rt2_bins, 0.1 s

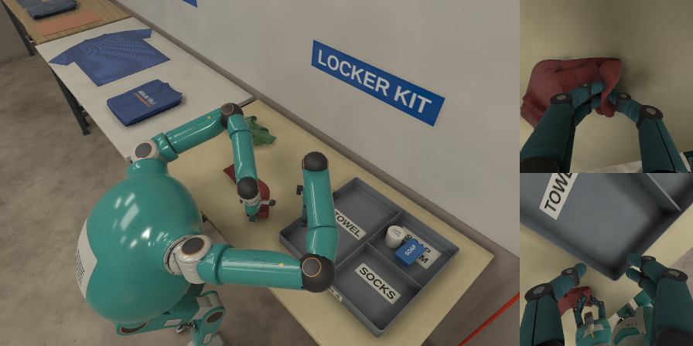R 482 -213 952, 0 0 -100, -64 -77 0, 56, tips 0 -37 145, 12 36 147, -12 36 146. L 377 -21 821, 21 26 -94, -60 -73 -33, 4, tips 0 10 147, 12 -10 148, -12 -11 148. Base. Camera 38 -748 1856, 31 62 -72, 88 -48 -3

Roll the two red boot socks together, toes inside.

0 128 128 128 128 128 128 142 128 128 128 128 128 128 128 128 128 129 130 132 120 134 130 255 128 125 127 128 128 128 128 130 128 128 128 128
